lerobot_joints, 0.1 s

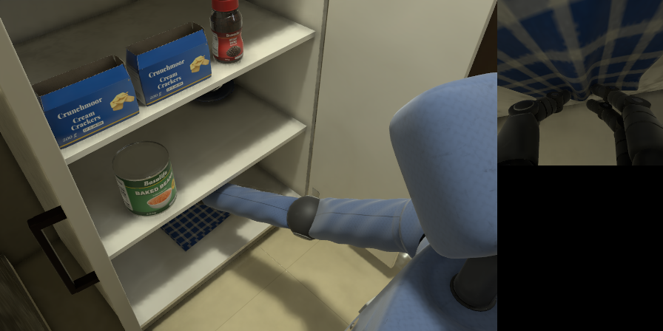R joints 44 8 -35 37 -1 -30 -37, 1155 -208 114, 74 -6 -67, 23 96 17, 31, tips 0 -28 177, 15 29 179, -15 23 178. Torso joints 246. Camera 40 305 1383, 54 -47 -70, -68 -74 -3
{"j1.pos": 43.8, "j2.pos": 8.1, "j3.pos": -35.2, "j4.pos": 36.6, "j5.pos": -1.4, "j6.pos": -30.3, "j7.pos": -37.5, "grip.pos": 20, "thumb_x.pos": 0.0, "thumb_y.pos": -27.8, "thumb_z.pos": 176.8, "index_x.pos": 15.2, "index_y.pos": 28.8, "index_z.pos": 178.6, "middle_x.pos": -15.2, "middle_y.pos": 22.6, "middle_z.pos": 178.0, "t1.pos": 246.0}

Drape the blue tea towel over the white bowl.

{"j1.pos": 43.9, "j2.pos": 8.0, "j3.pos": -35.3, "j4.pos": 36.0, "j5.pos": -1.3, "j6.pos": -30.0, "j7.pos": -37.5, "grip.pos": 15, "thumb_x.pos": 0.0, "thumb_y.pos": -21.8, "thumb_z.pos": 176.8, "index_x.pos": 15.2, "index_y.pos": 27.8, "index_z.pos": 178.6, "middle_x.pos": -15.2, "middle_y.pos": 17.6, "middle_z.pos": 178.0, "t1.pos": 245.7}
